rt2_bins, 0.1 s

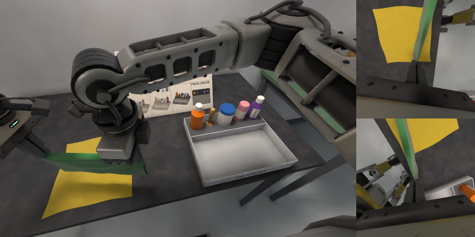R 301 51 201, 0 0 -100, 97 -23 0, 3. L 356 275 201, -1 0 -100, -97 23 1, 2. Base. Camera 120 -15 512, 67 -13 -73, -19 -98 0

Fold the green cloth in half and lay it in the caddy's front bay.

0 128 128 128 128 128 128 242 128 128 128 128 128 128 255 137 128 123
